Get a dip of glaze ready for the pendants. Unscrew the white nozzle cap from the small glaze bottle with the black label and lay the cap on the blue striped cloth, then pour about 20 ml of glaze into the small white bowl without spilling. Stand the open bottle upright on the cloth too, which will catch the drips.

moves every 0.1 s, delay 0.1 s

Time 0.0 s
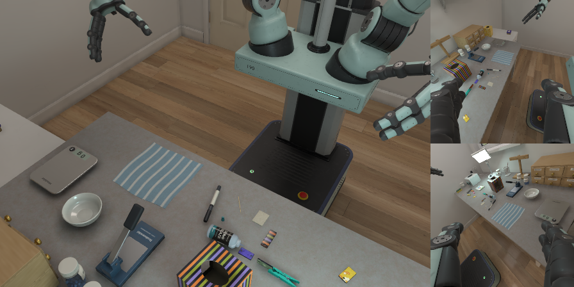C544 R430636511535556425409539487152t500408677i515590678m485590678e479558595 L590616410423561517518496598152t500592677i515409678m485409678e660547482

hold
R500502500 L500502500
R500509500e500509500 L500509500e500509500
R500517500e500518500 L500517500e500518500
R500524500e500523500 L500523500e500523500
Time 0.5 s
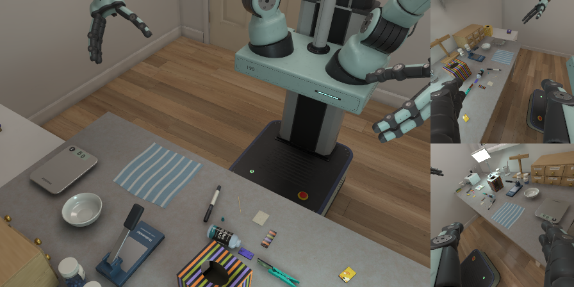C544 R430640511535557425409539487152t500408677i515590678m485590678e479562595 L590620410423561517518496598152t500592677i515409678m485409678e660550481

R500526500e498523500 L500526500e500522499
R500524500e499522500 L500525500e500521499
R500522500e500521500 L500522500e500521500
R500521500e500521500 L500520500e500521500
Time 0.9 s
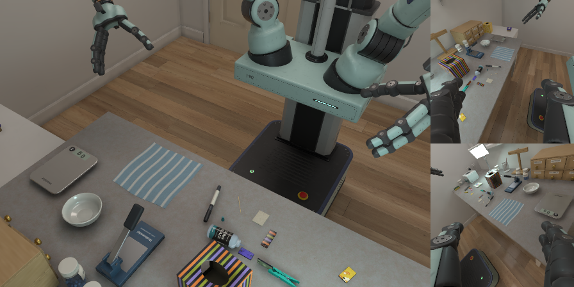C544 R430650511535556425409539487152t500408677i515590678m485590678e478571595 L590630410423561517518496598152t500592677i515409678m485409678e660560481

R500520500e500521500 L500519500e500521501
R500518500e501520500 L500518500e500521501
R500513500e503518500 L500514500e500520502
R500506500
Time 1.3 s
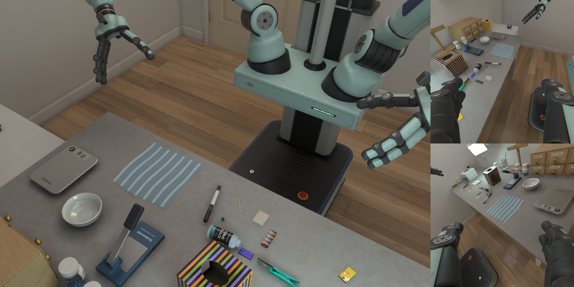C544 R430658511535556425409539487152t500408677i515590678m485590678e479580595 L590638410423561517518496598152t500592677i515409678m485409678e660568481

hold
hold
hold
hold
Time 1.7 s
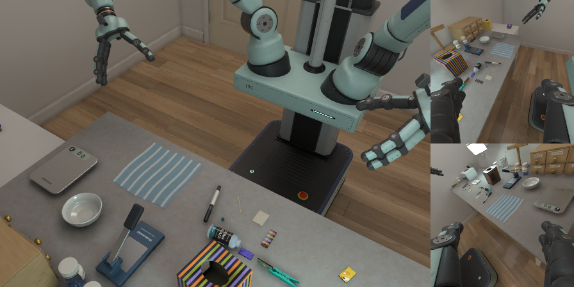C544 R430658511535556425409539487152t500408677i515590678m485590678e479580595 L590638410423561517518496598152t500592677i515409678m485409678e660569482

hold
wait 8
R502499500t500501500i500499500m500499500 L499501500501499499500t500498500i500502500m500502500
R504499499501500501500t500505500i500495500m500495500 L496501499503497498500t500495500i500505500m500505500
R508497498502501502500t500508500i500492500m500492500 L492502498505494497500t500492500i500508500m500508500
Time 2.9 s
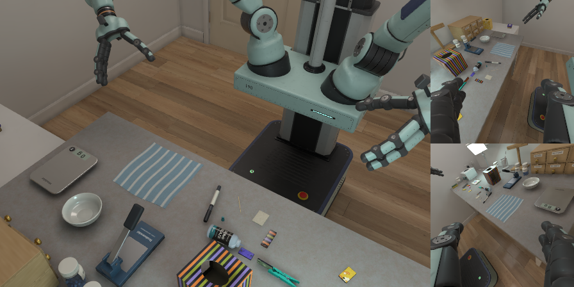C544 R430658510535557425409539487152t500410677i515588678m485588678e480580595 L589638410423562517516493598152t500590677i515412678m485412678e660569481

R511495497502501502500t500510500i500490500m500490500 L488503496507491496500t500490500i500510500m500510500
R514493496502501502500t500510500i500490500m500490500 L484503496509488495500t500489500i500510500m500510500
R516494496503502502500t500509500i500490500m500490500 L482503495511487494500t500491500i500510500m500510500
R517494496504502503500t500507499i500490499m500490499 L482503495511487493500t500493500i500510500m500510500
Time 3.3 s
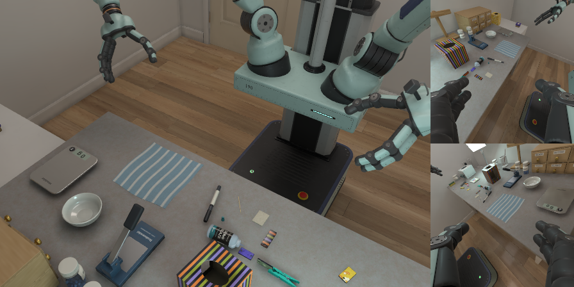C544 R435656509532560426408537490132t500422677i515577679m485577679e484577596 L584640408425565513502482598132t500578677i515423678m485423678e658569481

R517493495504502503500t500506499i500490499m500490499 L482504494511486493500t500495500i500511500m500511500
R516493495503501503500t500506500i500490500m500490500 L482504495510486494500t500495500i500511500m500511500
R516493496503501503500t500507500i500490500m500490500 L481504495510486494500t500494500i500511500m500511500
R517493496503501503500t500508500i500489500m500489500 L482504495510485494500t500492500i500511500m500511500
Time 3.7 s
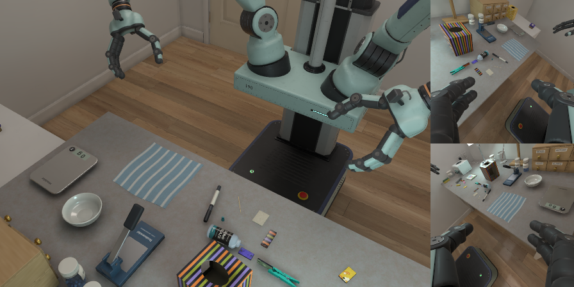C544 R442654507527565429406533494112t500430677i515564678m485564678e492571597 L576641406430570510480467592112t500571677i515436678m485436678e655569480

R517493495504502503500t500508500i500488500m500488500 L482505495510485495500t500492500i500511500m500511500
R516494495504502503500t500508500i500488500m500488500 L482505495509485495500t500491500i500511500m500511500
R516493495503502503500t500508500i500488496m500488496 L481505495509485495500t500491500i500512500m500512500
R516493496503501502500t500509500i500488491m500488491 L481505495509485495500t500491500i500512500m500512500
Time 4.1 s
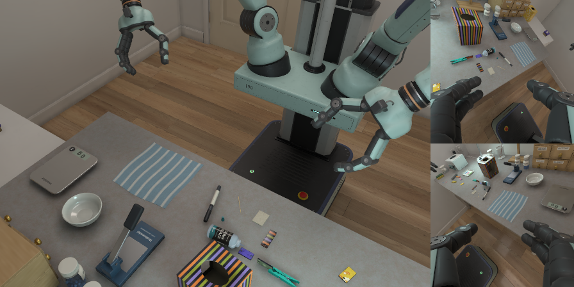C544 R450650505521570432404529499085t500441677i515548677m485548677e501566600 L567644404435576505455456578085t500559677i515451678m485451678e649569478

R516493496503501502500t500509500i500489486m500489486 L482506495509484495500t500491500i500512500m500512500
R517493495503501503500t500509499i500490486m500490486 L482507495509484495500t500491500i500512500m500512500
R517493495503502503500t500510494i500491491m500491491 L482506495509484495500t500491500i500505500m500505500
R517493496504502503500t500511489i500490496m500490496 L482506495508484496500t500490500i500505500m500505500
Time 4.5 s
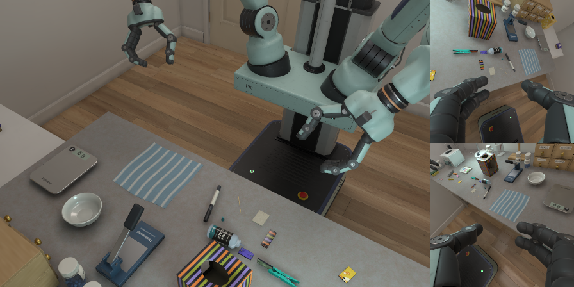C544 R456648503518573434403525502061t500450676i515534662m485534662e505564602 L561646402439579502438451562063t500550677i515464678m485464678e644569477

R516494496504501503500t500511486i500490499m500490499 L481507495508484496500t500489500
R517494495503501503500t500510488i500494500m500494500 L481507495508483496500t500489500
R516493495503502503500t500509493i500496500m500496500 L481507495508483496500t500494499i500505499m500505499
R516493496503502503500t500508497 L482507495507483496500t500498500i500501500m500501500
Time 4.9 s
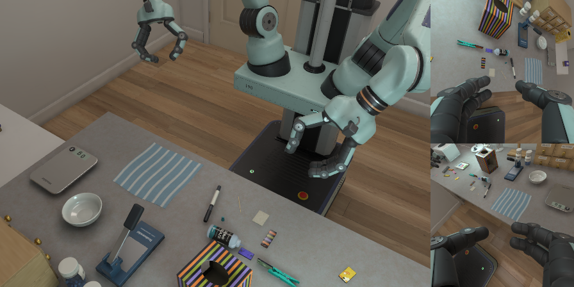C544 R463645501512578438402520506036t500466660i515525660m485525660e512562605 L552650399445584497421449535046t500536677i515467678m485467678e635570475

R517493495503501502500t500506499 L482508495507483496500t500497499
R517494495504501502500t500505500 L481508495506483497500t500499500i500498500m500498500
R517494495504502503500t500504500 L481508494506483497500t500499500
R516493496503502503500 L482509495506483497500
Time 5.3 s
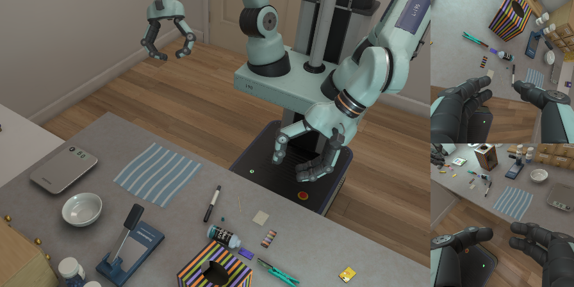C544 R470643499508581442402516510028t500473659i515523660m485523660e516561607 L544653397451587493413452509045t500535677i515467678m485467678e625572474

R516493496503501503500 L482509495506483497500
R516494495503501502500 L481509495506482497500
R517493495503502502500 L481509495506482498500
R517493495503502503500 L481510495505482498500
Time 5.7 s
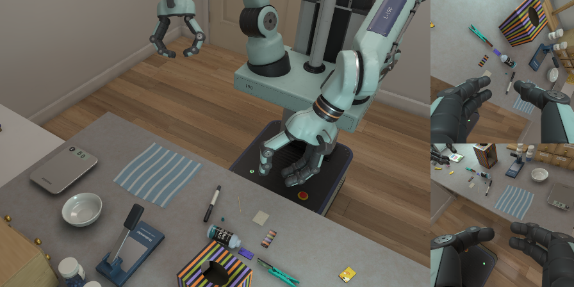C544 R477640497503584445402512513026t500475659i515523660m485523660e519561609 L536657395457590489412456482045t500535677i515467678m485467678e614574474

R517493495504501503500 L482510495504482498500
R516494495504501503500 L481510495504482498500
R516494495503502503500 L481510495504482498500
R517494496503502503500 L482510495504482498500
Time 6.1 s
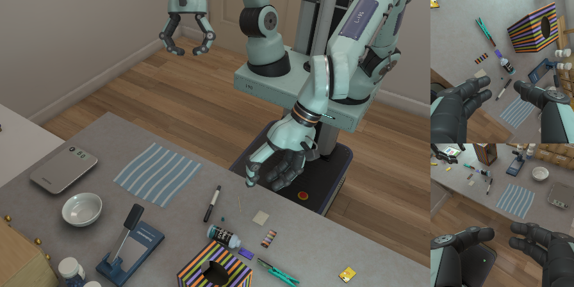C544 R483637495499586450401507515026t500475659i515523660m485523660e520560609 L529661393463592486418460459045t500535677i515467678m485467678e606577474

R517493496503501502500 L482510495504482499500
R516493495503501502500 L481511495503482499500
R516494495503502503500 L481512495503482499500
R517494495504502503500 L481512495503482499500
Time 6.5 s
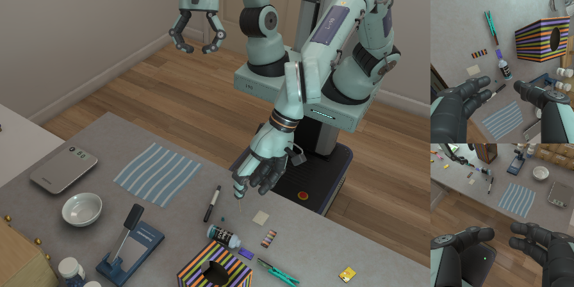C544 R491634493493588454402502518026t500475659i515523660m485523660e521560609 L521667391470594481433466434045t500535677i515467678m485467678e591584475

R517494495504501503500 L482511495502482499500
R515494495503501502500 L483511495502483499500
R512495497502502502500 L485509496502486500500
R509496497 L490506497501490500500
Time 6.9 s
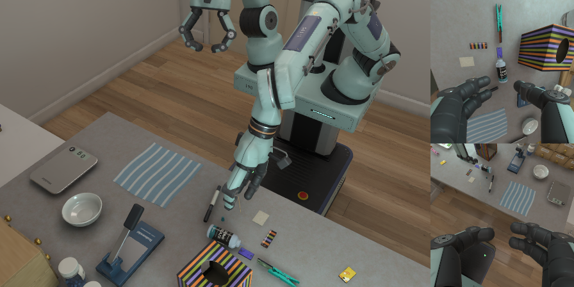C544 R497632491489590458402498520026t500475659i515523660m485523660e520560607 L513671389476595479451469418045t500535677i515467678m485467678e580592476

R506498498501500501500 L495504498500494500500
L497501499
R501500500 L499501499500499500500
hold
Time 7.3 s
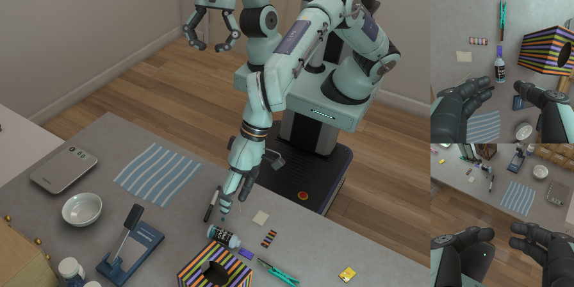C544 R498631490488590459402496521026t500475659i515523660m485523660e520560606 L512672388477595477456469416045t500535677i515467678m485467678e578594476

L501500500
hold
hold
R500500500500504498500 L499505499501500499500
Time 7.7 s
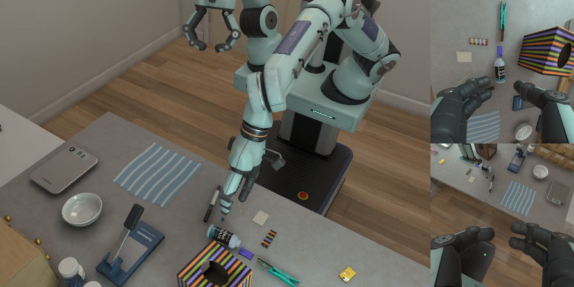C544 R499631490488590459402497520026t500475659i515523660m485523660e520560606 L512672388478595477456469416045t500535677i515467678m485467678e578594476

R500500500499508496500 L498512498502500498500
R500500500499511495500 L495523495504501497500
R500500500498514494500 L493531492506501496500
R500500500498516493500 L493538491507500496500
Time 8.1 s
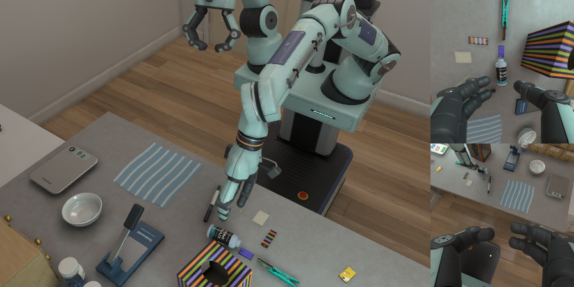C544 R499631490488591459406503533026t500475659i515523660m485523660e520560606 L511679387481596482454475415045t500535677i515467678m485467678e575599473

R500500500498516492500 L492540491507500496500
R500499500498516493500 L493535493505500497500
R500500500498516493500 L495530494503500498500
R501500500498516492500 L497521497502500499500
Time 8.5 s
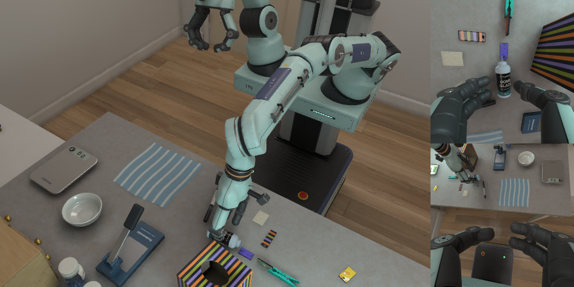C544 R498631490488590459419515556026t500475659i515523660m485523660e520560606 L508696383487599491453486413045t500535677i515467678m485467678e570623461

R501500500498516492500 L498516498
R500500500499514494500 L498510498
R500500501499510496500 L499506499
R500500500500505498500 L499502500
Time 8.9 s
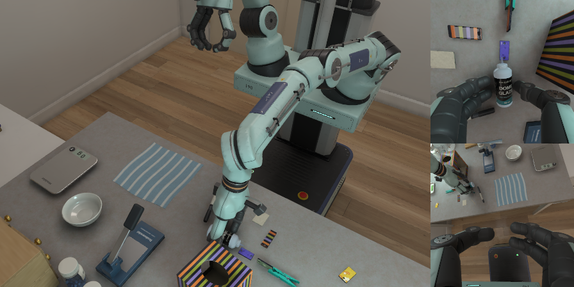C544 R499631490488591459433523571026t500475659i515523660m485523660e520560606 L507701383488599492453487413045t500535677i515467678m485467678e570628459

hold
R500500499500500500500
hold
Lt500498500i500500501m500501500
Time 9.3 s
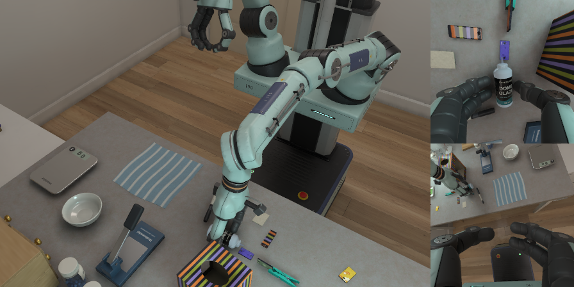C544 R499631490488591459435524572026t500475659i515523660m485523660e520560606 L507701383488599492453487413045t500535677i515467677m485467678e570628459

Lt500495500i500504501m500505500
Lt500495500
Lt500495500i500504500m500505500
Lt500495500i500505500m500505500
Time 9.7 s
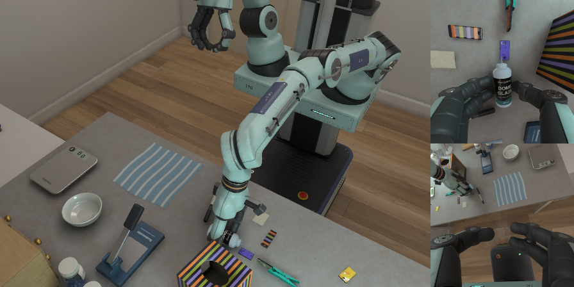C544 R499631490488591459434524572026t500475659i515523660m485523660e520560606 L507701383488599492453487413036t500530677i515470678m485472678e570628459

Lt500495500i500505500m500505500
Lt500500499m500500499
Lt500498499i500501500m500501499
Lt500495498i500502499m500503499
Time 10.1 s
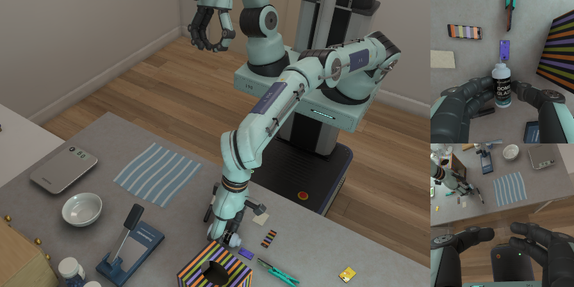C544 R499631490488591459434524572026t500475659i515523660m485523660e520560606 L507701383488599492453487413033t500529677i515473678m485473678e570628459

Li500501500
Lt500495499
Li500502500
hold
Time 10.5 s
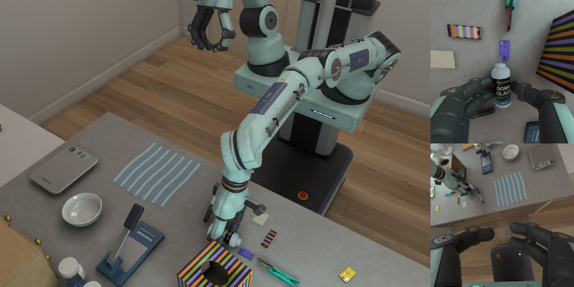C544 R499631490488591459434524572026t500475659i515523660m485523660e520560606 L507701383488599492453487413032t500527676i515473678m485473678e570628459

L500499500m500504499
L500497500
L500492503498500498500
L501486506497500495500
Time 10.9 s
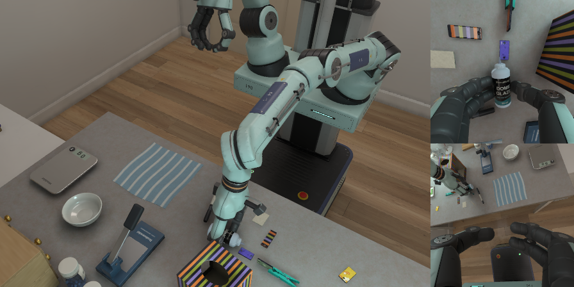C544 R499631490488591459434524572026t500475659i515523660m485523660e520560606 L507700383488599491453487413032t500527676i515472678m485473678e570627459

L502480512495500492500
L504478516494500488500
L505476520492500485500
L505476521491500483500
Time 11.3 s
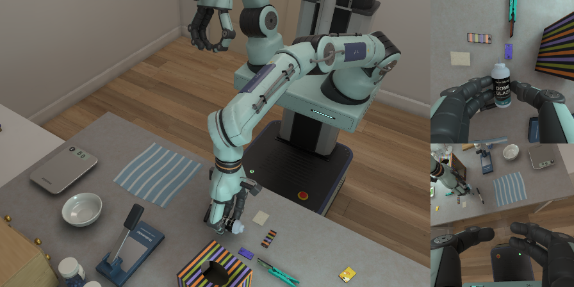C544 R499631490488591459434524572026t500475659i515523660m485523660e520560606 L509691389504598482451486414032t500527676i515472678m485473678e564620469

L506476522492500483500
L506477522492500483500
R500500500 L505480521492500484500
L505482518493500486500
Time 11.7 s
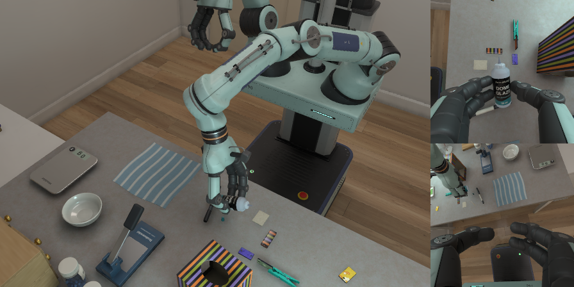C544 R499631490488591459434524572026t500475659i515523660m485523660e520560606 L512681398525592470447487416032t500527676i515472678m485473678e557618482

L504487513495500490500
L503492508497499493500
L501497504
hold
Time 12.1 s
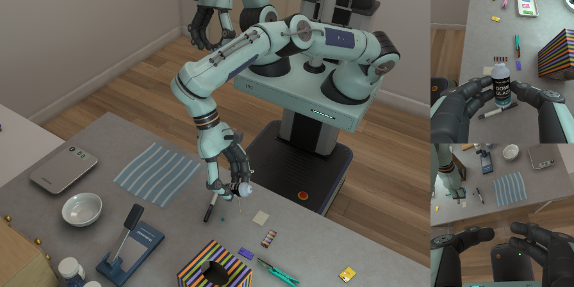C544 R499631490488591459434524572026t500475659i515523660m485523660e520560606 L513677401535587465446488416032t500527676i515472678m485473678e554619486

L501500500500500499500
hold
Lt500495499i500505499m500505499
R500500499 L500499501500502501500t500488497i500510497m500510498
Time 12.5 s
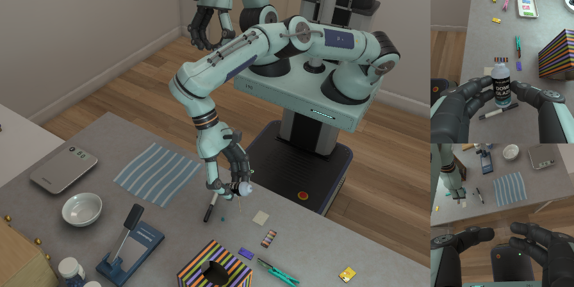C544 R499631490488591459434524572026t500475659i515523660m485523660e520560606 L513677401536587465446488416031t500527676i515472678m485473678e554619486

R500501497 L499498501500504501500t500481493i500516495m500516495
R499501493 L498497502501508502500t500478491i500518494m500518494
R498502489 L497497502501512503500t500477491i500518494m500519494
R498503486 L496495504501515505500
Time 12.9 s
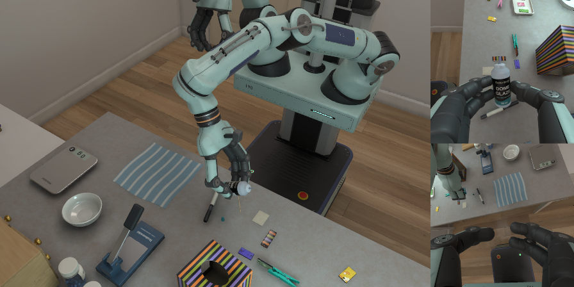C544 R498632487488591460434524572026t500475659i515523660m485523660e518560603 L512676402529588462438487423029t500525676i515473678m485474678e555612491

R498503484 L496495505501517506500
R498503483 L496495505502518506500
R498503483 L495495504502518505500
R498504483 L495494504501518505500
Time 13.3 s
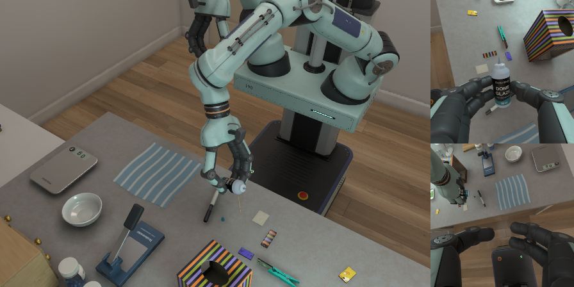C544 R497633481488591460434524572026t500475659i515523660m485523660e512561597 L510674404512590459421483441029t500525676i515473678m485474678e562598496

R497504483 L495495504500519505500
R497504483 L496495504498519505500
R498503484 L496496504497518505500
R498503484500501501500 L496496504497518505500
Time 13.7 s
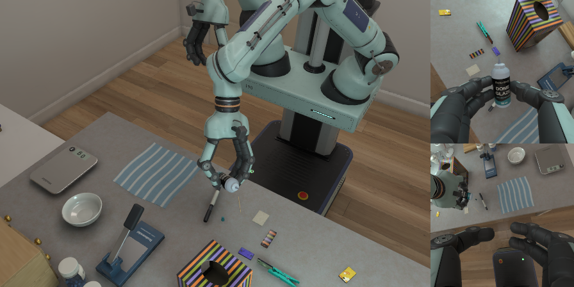C544 R496635473488591460434524572026t500475659i515523660m485523660e507563590 L507673405494590456409476465029t500525676i515473678m485474678e571587498

R498503483 L496496503497518505500
R498504483 L496496503497518505500
R497504483e488507485 L496496504497518504500
R497503484 L496496504496518504500
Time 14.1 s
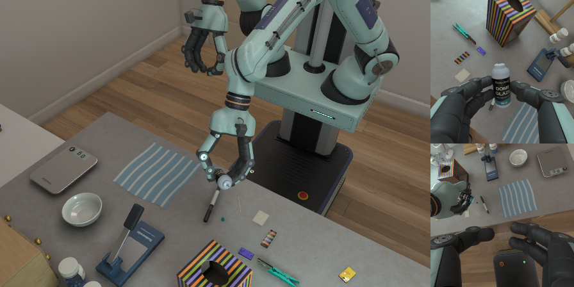C544 R495636467487591460435523572026t500475659i515523660m485523660e504565584 L505671407478587456405470488029t500525676i515473678m485474678e578581497

R497503484 L496497503495517505500
R498503483 L496498503493517505500
R498503483 L496498504492517505500
R498504484 L495498504493516505500
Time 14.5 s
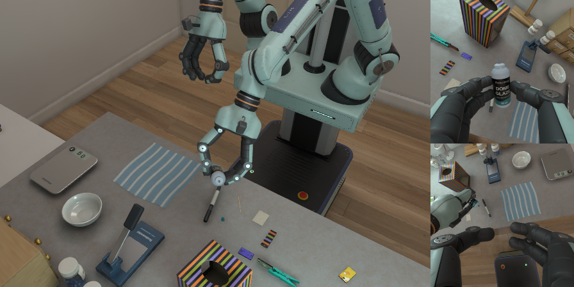C544 R493638459487591460435523572026t500475659i515523660m485523660e499568575 L503670408459580456409464519029t500525676i515473678m485474678e591575492

R498504484 L495498504493516505500
R498504483 L496498503492517505500
R497503483500500501500 L496498503491517505500
R498503483 L496498503491516505500
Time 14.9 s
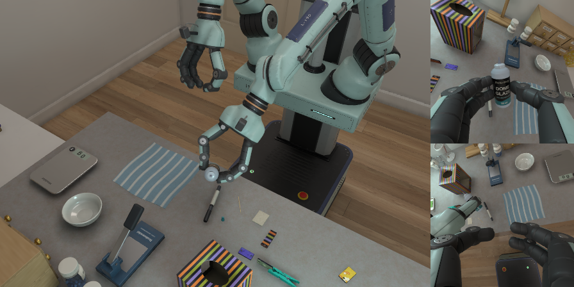C544 R492640452487591460435522572026t500475659i515523660m485523660e497571568 L500669410443572459419461544029t500525676i515473678m485474678e601573484

R498503484 L495499503490515505500
R497503484 L495499503489514506500
R497504483 L495499504489514506500
R498504483 L496499504489514506500
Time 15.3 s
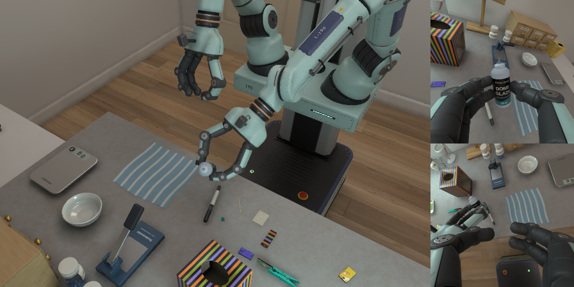C544 R491641445487591460435522572026t500475659i515523660m485523660e495574561 L498668412430560462434464566029t500525676i515473678m485474678e609575475

R498503483 L496500503488514506500e516510478
R497503484 L495501503488514506500
R497503484 L494501504488513506500
R498504483 L495501503487512506500t500479492i500519494
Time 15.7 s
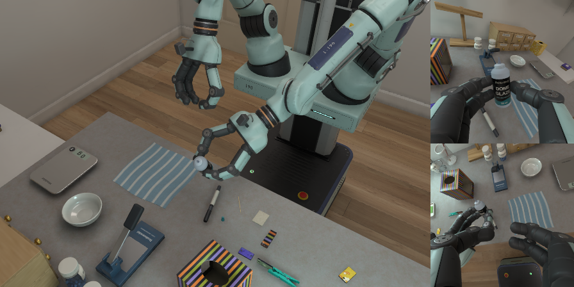C544 R490642439487591460435522572026t500475659i515523660m485523660e495576556 L496668413419549467449472581029t500525676i515473678m485474678e614578468

R498503483 L495500503486511507500
R497504484 L495501503486510507500
R498504485e498509486 L495502504486510507500
R498504488e498508488 L495501503485510507500
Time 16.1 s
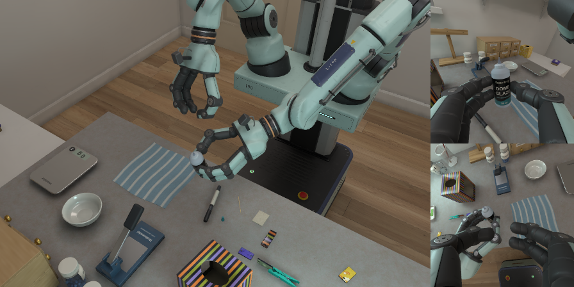C544 R489644431487591460435522572026t500475659i515523660m485523660e494581547 L493668415409532473467487594029t500525676i515474678m485474678e615584461

R498505491e499506491 L495501503485510507500
R499505493e500504494 L494501503485509508500
R499506496500500501500e499503496 L495502503485508508500
R499506497 L494502503484507508500
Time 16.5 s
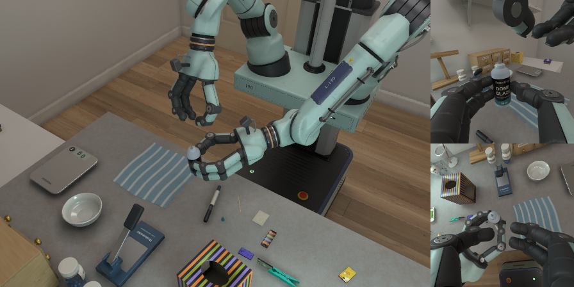C544 R488647428486591460435522572026t500475659i515523660m485523660e494583544 L490668416404517480480506598029t500525676i515474678m485474678e613591455

R499506497 L494501502484506509500e490520487
R499507497 L494502503484506509500
R499507497 L494503503484506509500
R499506498 L495502503486505508500
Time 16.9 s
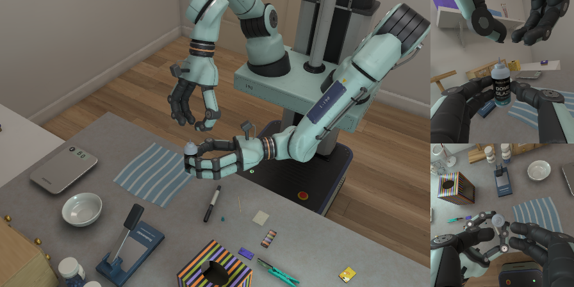C544 R487649426486591460435522572026t500475659i515523660m485523660e494584543 L488668418401500487487527595029t500525676i515474678m485474678e609600449

R499506498 L496502502488505507500
R499506498 L497500502491504505500
R499505498 L498500501494502503500
R500503498 L499500500
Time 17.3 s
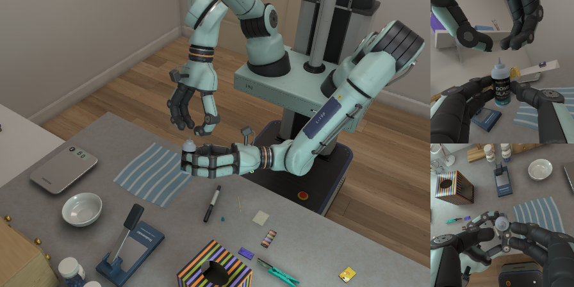C544 R487652425486591460435522572026t500475659i515523660m485523660e493585542 L486668419401491493490539591029t500525676i515474678m485474678e607606446

R500502499 L500500500499500501500
hold
hold
hold
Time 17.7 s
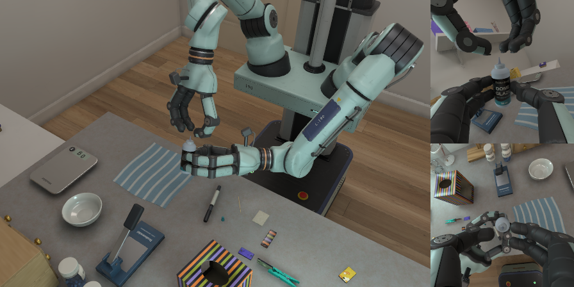C544 R487653425486591460435522572026t500475659i515523660m485523660e493586541 L486669419401490493489540591029t500525676i515474678m485474678e607606445

hold
R500502499
R499504497
R498508495
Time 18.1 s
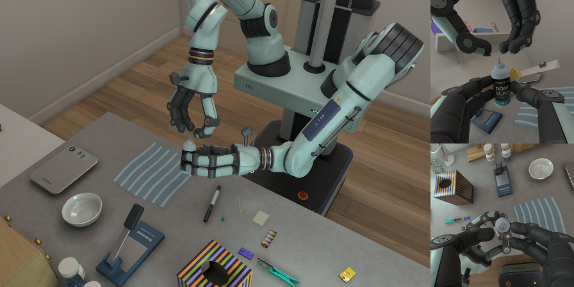C544 R487653425486591460435522572026t500475659i515523660m485523660e493586541 L486669419401490493489540591029t500525676i515474678m485474678e607606445

R498510495499500500500
R498509495
R498506497
R499503498
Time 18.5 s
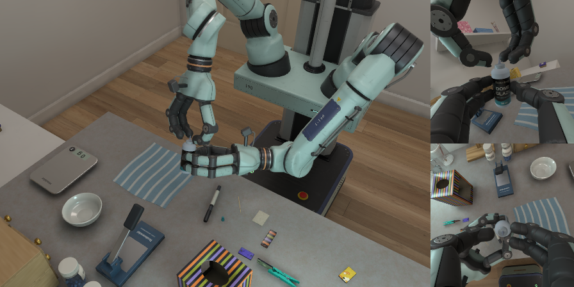C544 R486657423486590460435522572026t500475659i515523660m485523660e492587540 L486669419401490493489540591029t500525676i515474678m485474678e607606445

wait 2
Rt500501500i500498500m500498500
Rt500504500i500495500m500495500
Ri500495500m500495500
Rt500504500i500495500m500495500
